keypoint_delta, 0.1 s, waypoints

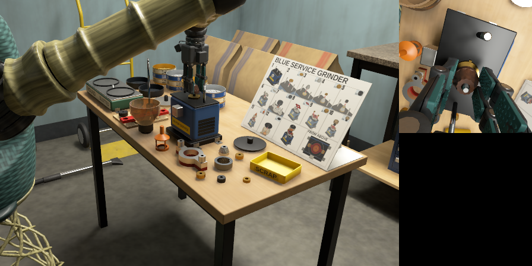R -8 420 1315, 0 100 0, 82 0 57, 33. Base. Camera 611, 1 41 91, 100 -2 0

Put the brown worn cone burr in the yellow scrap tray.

R500470500504499503497499498 B500500500
